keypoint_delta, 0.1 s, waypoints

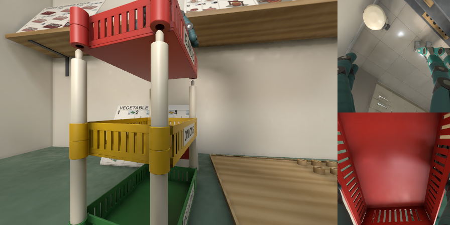R -32 -150 308, 0 100 -1, 94 0 -33, 126, tips 0 -94 133, 12 92 135, -12 92 135. L -522 -29 -214, 0 100 0, 89 0 45, 126, tips 0 75 145, 12 -74 147, -12 -74 147. Base. Head -27 0. Camera 1087, 0 0 100, 100 0 0

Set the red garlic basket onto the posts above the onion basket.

R500501500500500500500500500t500525512i500482509m500479510 L500500500 B500500500
